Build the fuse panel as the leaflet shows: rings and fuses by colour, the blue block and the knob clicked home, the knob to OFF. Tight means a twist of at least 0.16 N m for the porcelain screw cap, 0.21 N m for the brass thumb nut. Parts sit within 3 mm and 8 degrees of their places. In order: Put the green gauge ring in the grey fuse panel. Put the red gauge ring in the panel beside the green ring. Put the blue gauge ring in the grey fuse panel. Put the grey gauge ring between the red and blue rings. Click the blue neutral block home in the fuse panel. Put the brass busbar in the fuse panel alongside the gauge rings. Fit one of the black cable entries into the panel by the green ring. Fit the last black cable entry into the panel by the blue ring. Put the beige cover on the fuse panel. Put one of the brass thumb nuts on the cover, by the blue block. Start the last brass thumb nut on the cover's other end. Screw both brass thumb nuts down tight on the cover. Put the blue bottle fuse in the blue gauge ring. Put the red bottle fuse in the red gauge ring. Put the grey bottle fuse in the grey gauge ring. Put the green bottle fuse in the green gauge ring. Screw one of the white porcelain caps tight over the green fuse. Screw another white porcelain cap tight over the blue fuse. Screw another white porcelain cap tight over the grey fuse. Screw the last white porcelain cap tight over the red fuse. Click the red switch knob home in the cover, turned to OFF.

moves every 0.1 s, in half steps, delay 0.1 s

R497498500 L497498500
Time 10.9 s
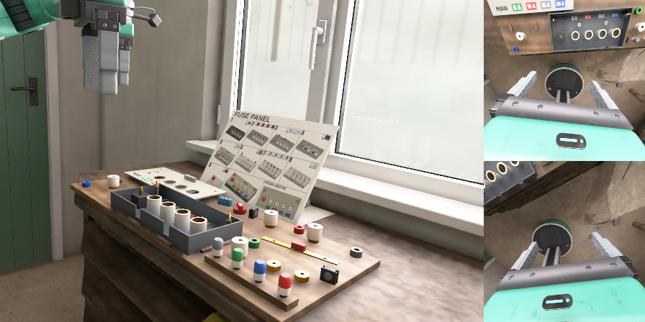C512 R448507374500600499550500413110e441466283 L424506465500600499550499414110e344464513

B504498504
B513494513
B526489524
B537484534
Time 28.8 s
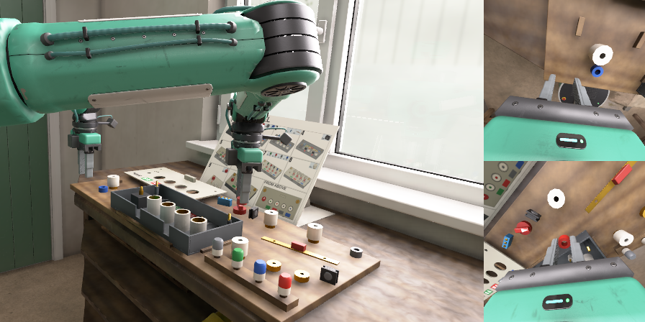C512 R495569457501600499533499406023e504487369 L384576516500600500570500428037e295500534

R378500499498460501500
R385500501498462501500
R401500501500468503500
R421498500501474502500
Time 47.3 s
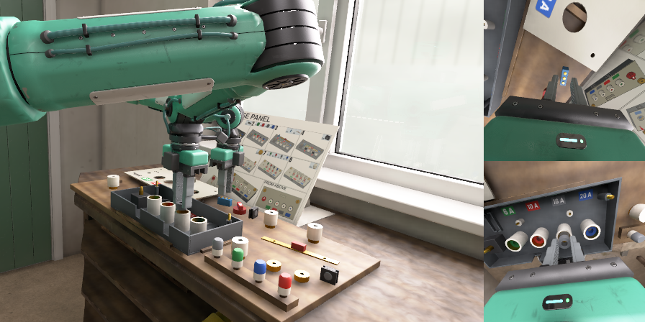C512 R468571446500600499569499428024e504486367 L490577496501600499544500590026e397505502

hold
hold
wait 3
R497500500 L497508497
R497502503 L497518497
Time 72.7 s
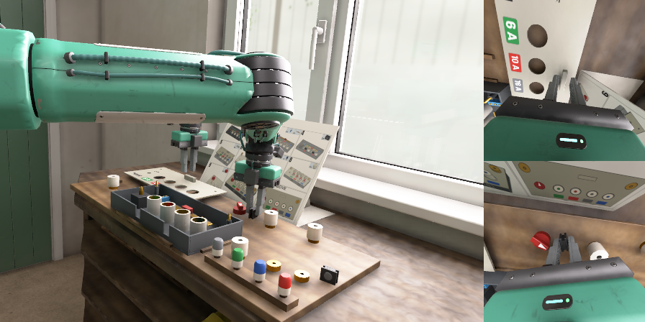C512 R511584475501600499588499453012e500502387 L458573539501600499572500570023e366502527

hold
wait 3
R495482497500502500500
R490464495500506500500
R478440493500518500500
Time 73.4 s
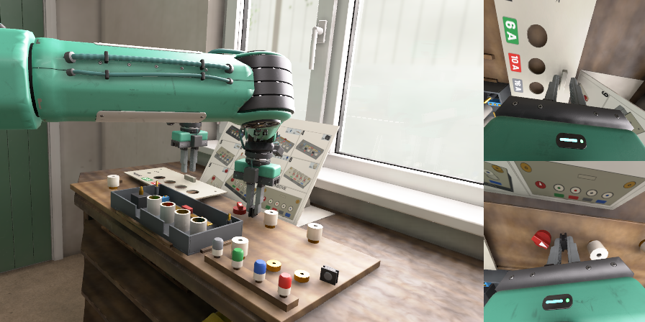C512 R510580475501600499587499451012e501500386 L458573539501600499572500570023e366502527

R461426486500530500500
R438442477500546500500
R417472471498562501500
R398492464498578501500e501474489
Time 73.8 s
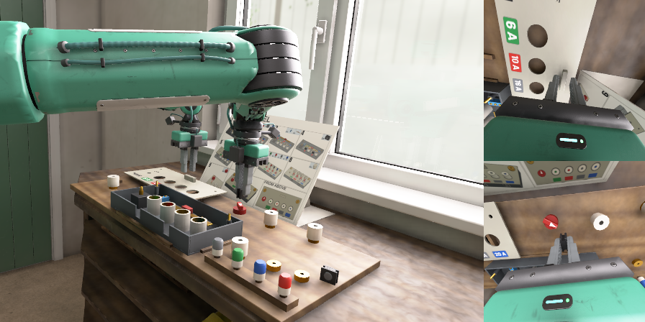C512 R497569471501600499566499425012e502492381 L458573539501600499572500570023e366502527

R387498460498588501500e498470494
R378500457500594500500e496474498
R378500457500594500500
R380500455498594501500
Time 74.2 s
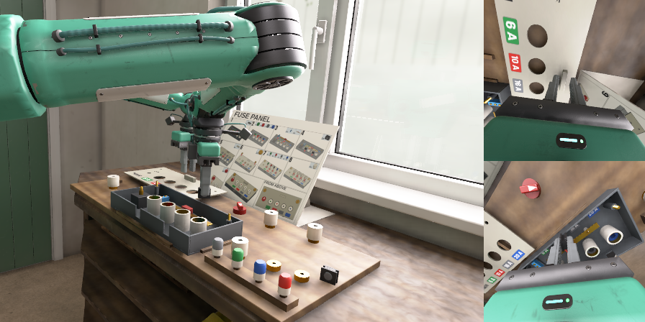C512 R472569463502600499503499400012e501485379 L458573539501600499572500570023e366502527

R381500457498594501500
R391500462500584500500
R406500467500572500500e485482529
R428500475500556503500e485486526
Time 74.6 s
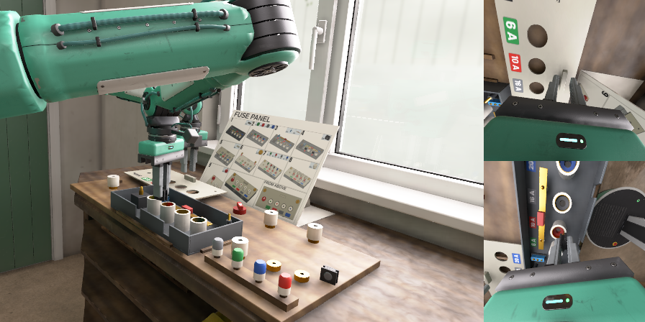C512 R449569455502600499444500417012e498481384 L458573539501600499572500570023e366502527

R449500481500540503500
R468506488500524500500
R486510493500512500500
R495508497
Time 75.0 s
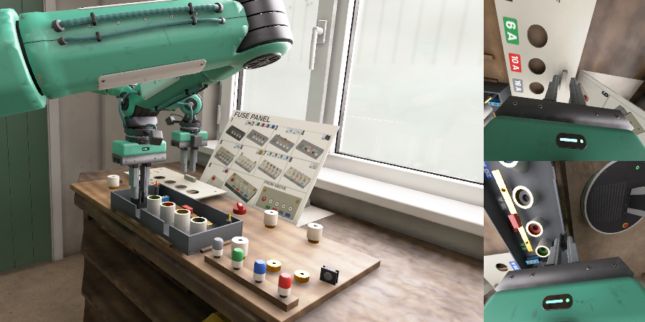C512 R442570452501600499428500431012e497480387 L458573539501600499572500570023e366502527

R499502498
hold
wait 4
R499502498
R500504500
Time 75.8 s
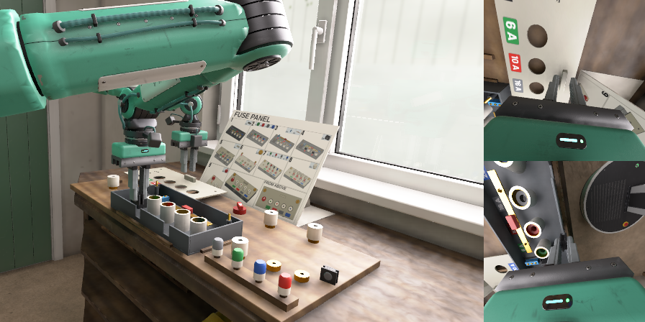C512 R442571452500600499428500431012e497480387 L458573539501600499572500570023e366502527

R502506499
R502506499
R499508498
R499508498
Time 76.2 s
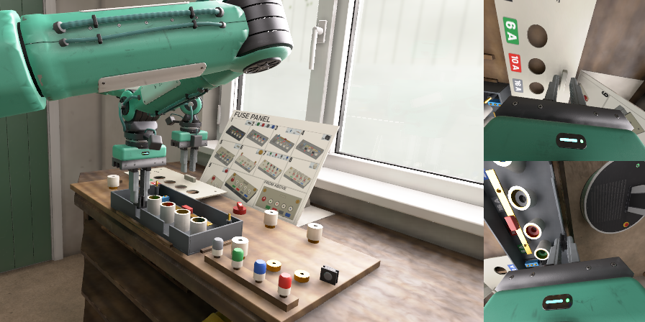C512 R442573452500600499428500431012e497481388 L458573539501600499572500570023e366502527

R499508498
R499506498
hold
hold
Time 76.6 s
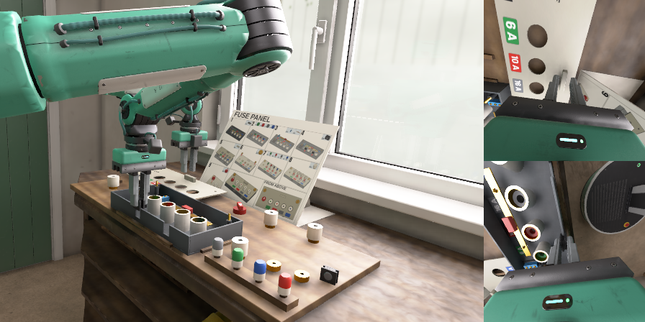C512 R442575452500600499428500431012e497482388 L458573539501600499572500570023e366502527

hold
R499508498
R499516498
R499520498
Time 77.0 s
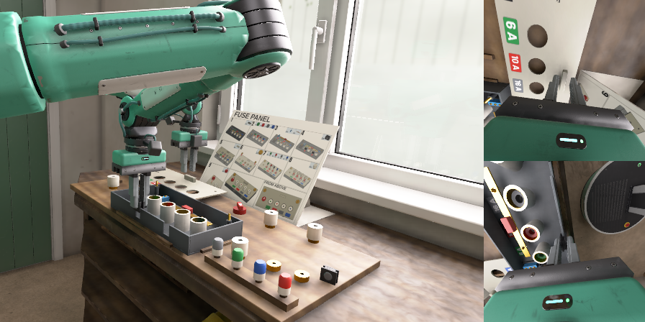C512 R442576452500600499428500431012e497483389 L458573539501600499572500570023e366502527

R499518498
R499512498
R499506498
hold
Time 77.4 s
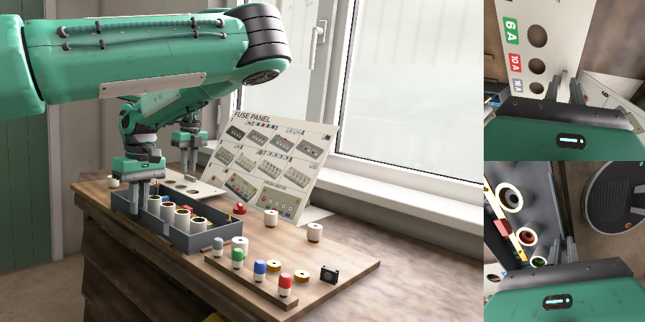C512 R442580452501600499428500431012e497485390 L458573539501600499572500570023e366502527

R500500497
hold
hold
R499500498500500500510
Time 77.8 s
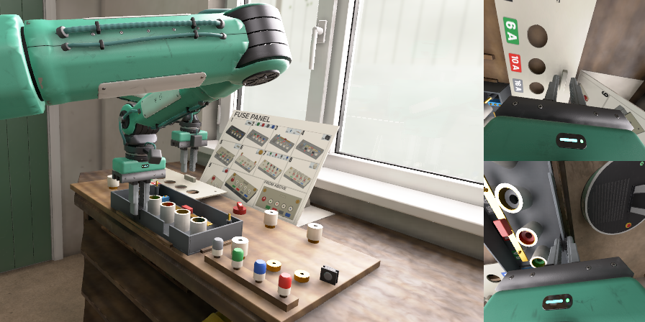C512 R442580452500600499428500431012e497485389 L458573539501600499572500570023e366502527

hold
hold
hold
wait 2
R499482498
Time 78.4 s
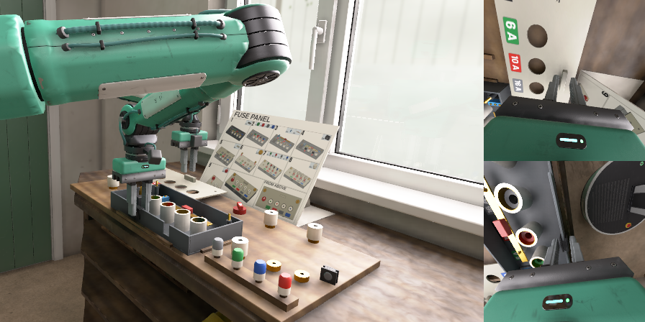C512 R442580452500600499428500431022e497486389 L458573539501600499572500570023e366502527

R500466497
R508462493
R519466489
R538480480500498500500e514486459
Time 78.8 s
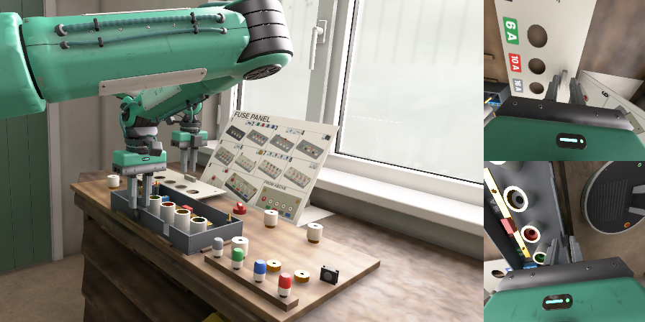C512 R443574452500600499428500431022e498482385 L458573539501600499572500570023e366502527

R558492469500496500503
R580496458500496500500
R599498446500494500500
R611498442502494499500e523508395
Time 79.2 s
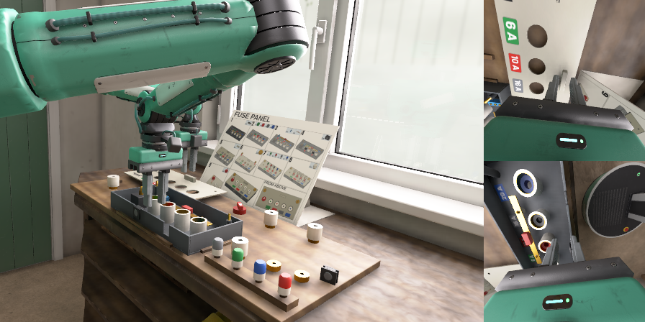C512 R458572444500600499430499429025e503482368 L458573539501600499572500570023e366502527

R617496439500494497500e518508392
R618496438499494498500e510510399
R618498438499492498500e504510404
R619498440499492498500
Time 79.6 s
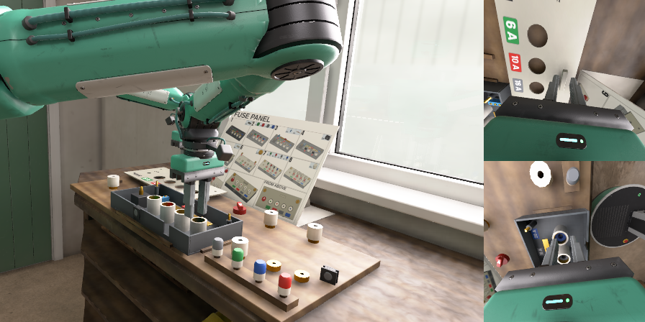C512 R483572431500600499433500425025e506483345 L458573539501600499572500570023e366502527

R619496440500494500500
R618496438502494499500
R617496439500494497500e493512443
R617496439499494498500e493510458
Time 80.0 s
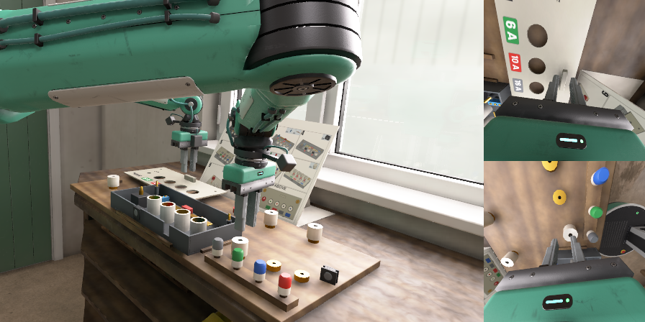C512 R510571417500600500438500422025e505488327 L458573539501600499572500570023e366502527

R615494443499494498500e494512466
R602498447500494497500e496512477
R586498455500494497500
R566502467
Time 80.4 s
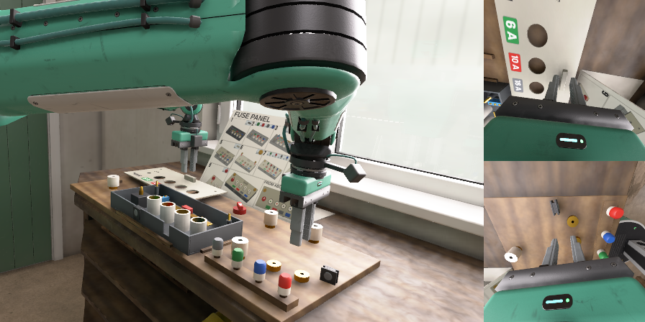C512 R533571405500600500441500419025e503490320 L458573539501600499572500570023e366502527

R546510476499498498500
R524516488
R509518495
R502510499
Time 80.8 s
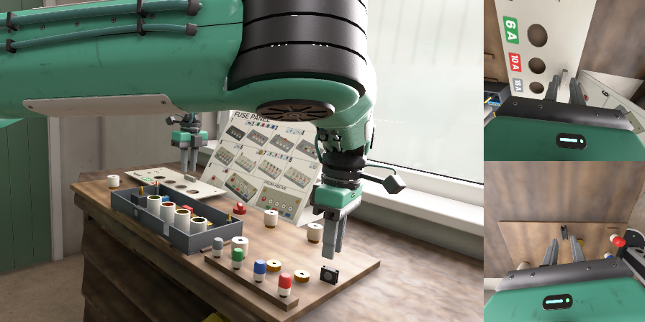C512 R542574400501600499442499418025e504492320 L458573539501600499572500570023e366502527

hold
hold
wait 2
R496496501
hold
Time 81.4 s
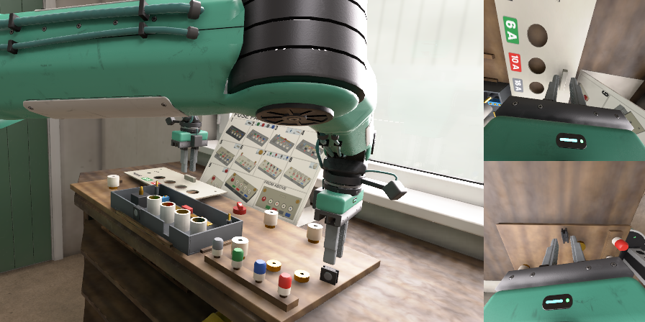C512 R543575400501600499442500418025e504492320 L458573539501600499572500570023e366502527

R496496501
hold
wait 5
R497512500e501514504
R497526500
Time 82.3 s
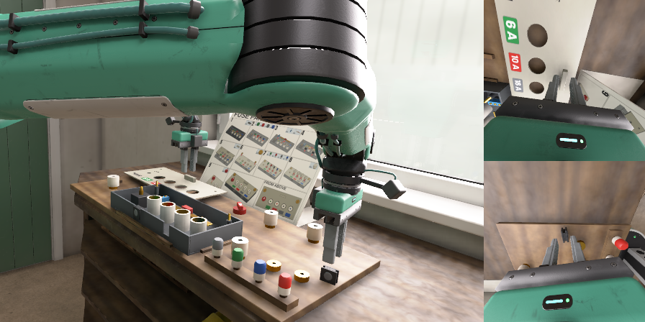C512 R542575400501600499442500418025e504493320 L458573539501600499572500570023e366502527

R497532497
R497530497
R497522497
R497512500
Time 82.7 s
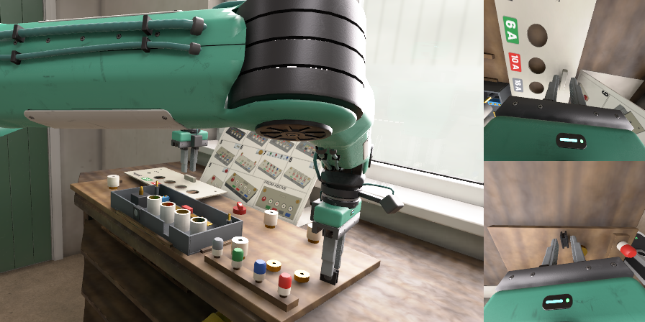C512 R542583400501600499442500418025e504496321 L458573538500600499572500570023e366502527

hold
hold
R497496500500500500475
hold
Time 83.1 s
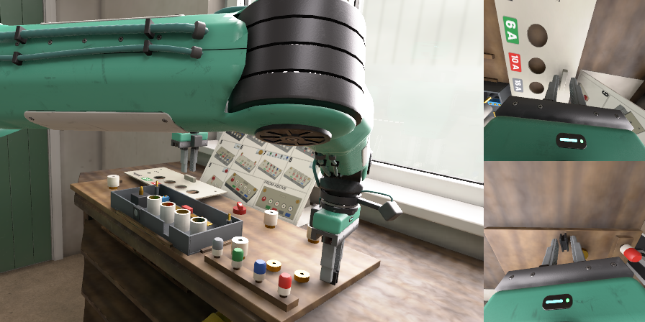C512 R542584400501600499442500418025e504496321 L458573539501600499572500570023e366502527

hold
hold
hold
hold
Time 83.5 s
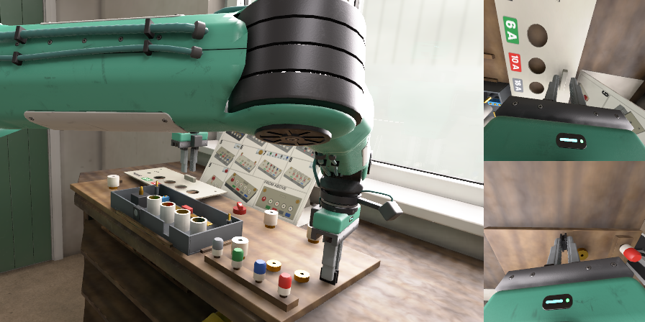C512 R542584400501600499442500418012e504496321 L458573539500600499572500570023e366502527

R496482501
R490462503
R475440508500502500500
R458428512500504500500
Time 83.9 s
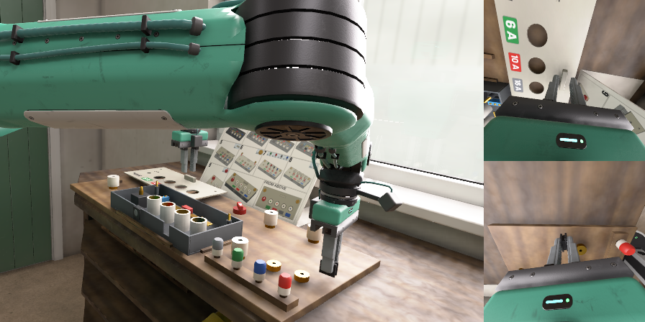C512 R540577401501600499442500419012e503494319 L458573539500600499572500570023e366502527

R435446522500504500500e497474503
R414476532500504500500
R396492539498506501500
R383498542500508503500
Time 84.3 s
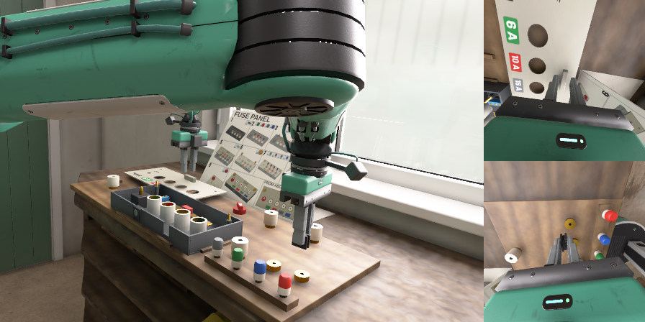C512 R523570407501600499439500421012e503490320 L458573539500600499572500570023e366503527

R376498543501508502500
R372498544500508500500e509480550
R370500546500510500500
R373500546498508501500
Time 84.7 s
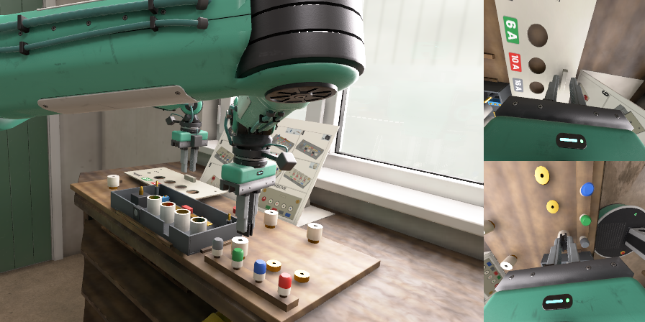C512 R496570417501600499434500425012e505487329 L458573538500600499572500570023e366502527

R376500543500508503500
R382500541501508502500e503482587
R398500535501506502500
R415498531501506502500
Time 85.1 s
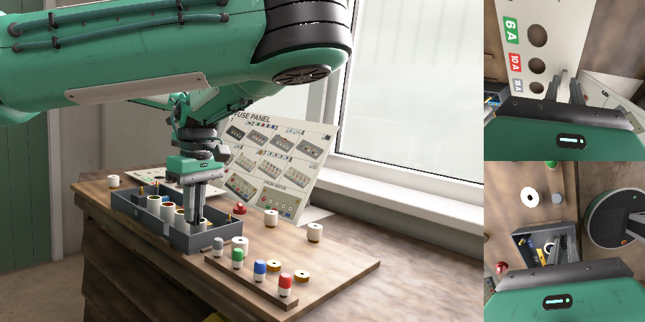C512 R472570426501600499430500429012e506483347 L458573539501600499572500570023e366502527

R439500521
R461500513500502500500
R481504506
R491508502
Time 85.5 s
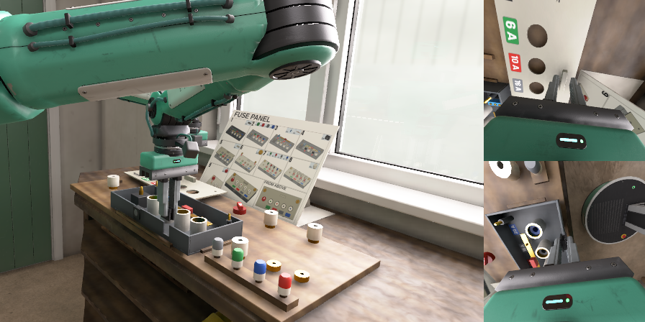C512 R462571430501600499428500431012e505483355 L458573539501600499572500570023e366502527

R497506500
hold
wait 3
R500500497
hold
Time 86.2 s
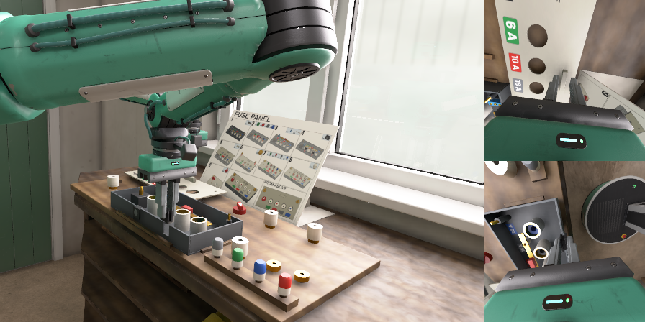C512 R462572430501600499428500431012e505483355 L458573539501600499572500570023e366502527

hold
hold
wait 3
R498500501 L497510500
R500502503500502500500 L497522500
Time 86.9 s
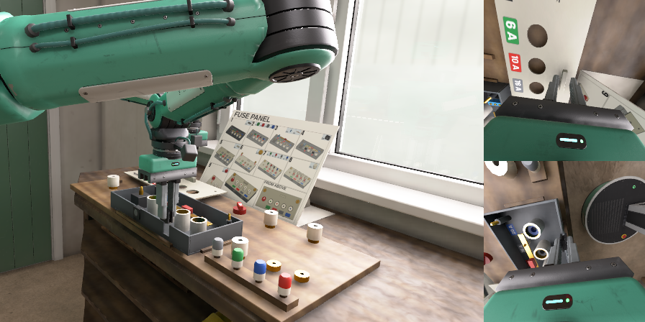C512 R462572430501600499428500431012e505484355 L458573539501600499572500570023e366503527

R500504503 L496528498
L497526497
R499504498 L499516498
R499508498 L499508498500500500477
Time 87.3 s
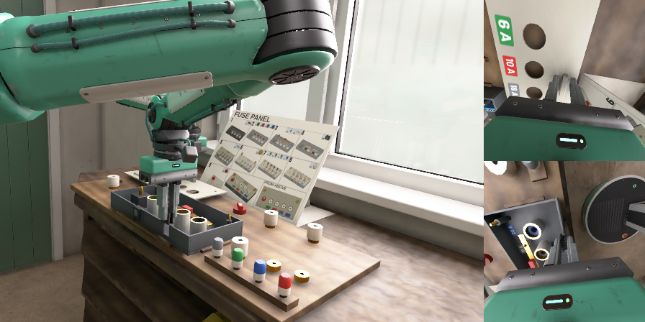C512 R463573431501600499427500431012e506484356 L458580539500600499572500570023e367506526

R499508498
R497506500
hold
hold
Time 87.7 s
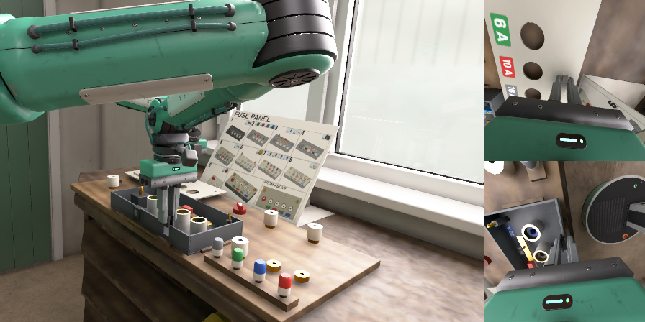C512 R462575430501600499427500431012e506485357 L458580539500600499572500570011e367506526

hold
R499498498
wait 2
R499508498
R499516498
R497520500
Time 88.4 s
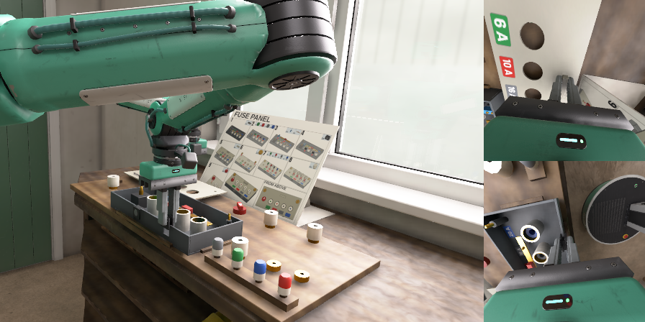C512 R463577430501600499428500431012e506486357 L458580539500600499572500570011e367506526

R497518500
R499512498e499504508
R499506498e500500506
Re500500503
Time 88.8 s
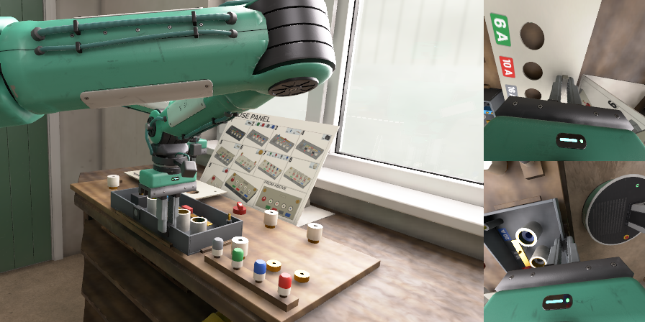C512 R463580430501600499428500431012e506487358 L458580539500600499572500570011e367506526

hold
hold
hold
R499500498500500500510
hold
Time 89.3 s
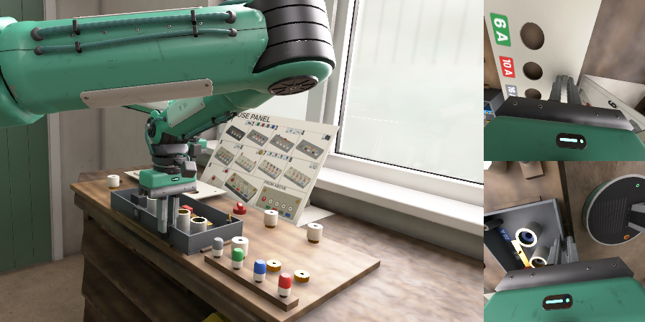C512 R463580430501600499428500431016e506487358 L458580539500600499572500570011e367506526

hold
hold
R498498501
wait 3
R499484498 L497484497
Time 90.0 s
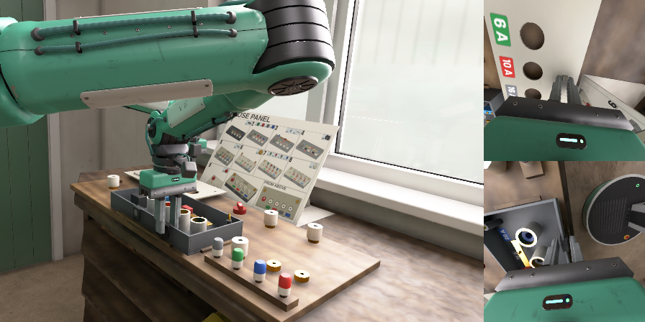C512 R463580431501600499427500431022e506487358 L458580539501600499572500570011e367506526

R500468497500498500500 L498464494
R506458495500494500500 L500432484
R514458488500488500500 L504414468
R533472483500478500500 L509434442
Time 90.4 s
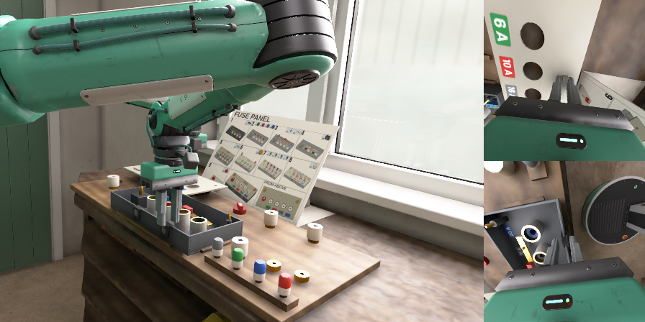C512 R464573430501600499430500429022e506484354 L458571536501600499572500570011e365500527

R552490474500466500517e502502451 L512468421500500500500
R575498465500450500500e502508432 L517490401
R593498457500438500500e501514418 L522494381
R604498450500430500500e497520413 L523496370
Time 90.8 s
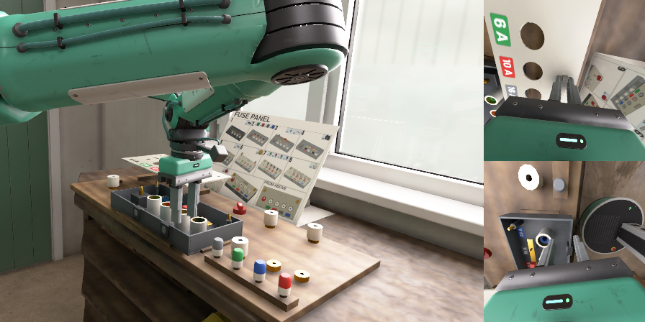C512 R477571424500600499455499411039e506485339 L462565518501600500571499570011e369496524

R612496446500424500500e492518417 L521496368
R615496446500420497500e490520427 L520496370
R615498446500420497500e489518441 L520494372
R612498449499424498500e490514451 L517494385
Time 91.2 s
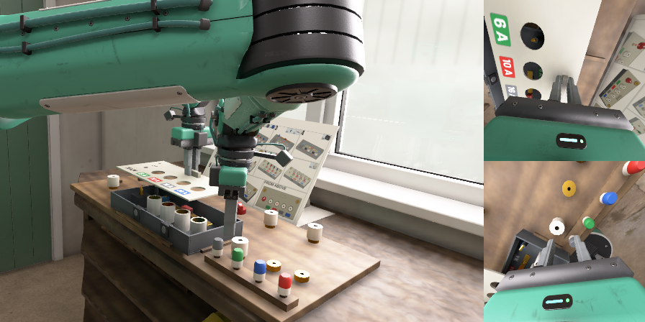C512 R502571412500600500510500401039e503490321 L467565489501600500571499570011e380495518

R604496453499428498500e491512465 L515496400
R590498460499438498500 L511496424
R570504468499448498500 L507496449
R549520477500464497500 L502502472
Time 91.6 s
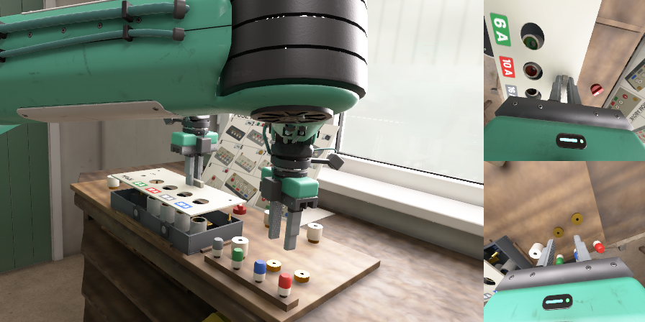C512 R524571402500600499557499418039e502492314 L470564470501600500571500570011e388494511

R529536485500478497500 L500508487
R515534493499488498500
R504522499 L497498500
hold
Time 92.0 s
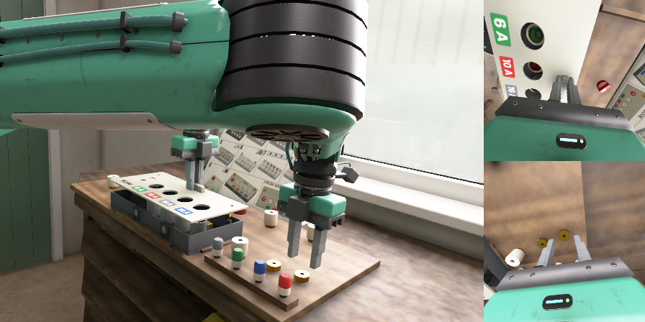C512 R530578399500600499569499427039e502495315 L471566467501600500572500570011e389495510

R497500500502500499500 L496496498
hold
hold
hold
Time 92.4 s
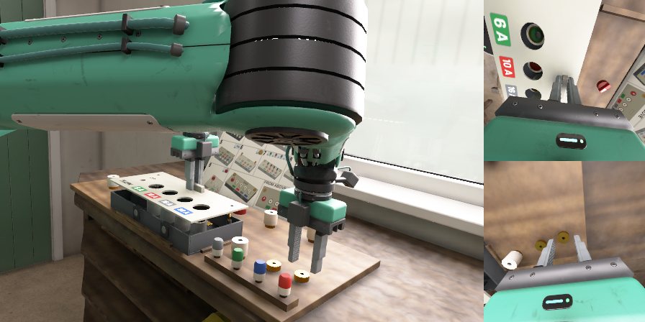C512 R530579399501600499569499427039e502495314 L471566467501600500572500570011e389495510

hold
R496496501 L496496501
hold
L496496501
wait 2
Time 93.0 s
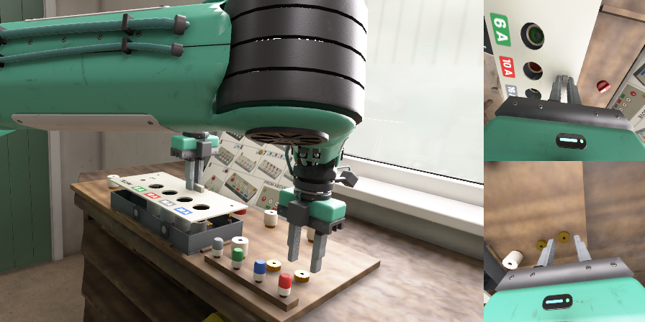C512 R530579399501600499569499427039e502495315 L470566467501600500572500570011e388495511

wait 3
R496508501 L494502500
R496520501500498500500 L493508498
R497526500 L493512498498500501500
R497524500 L494512500
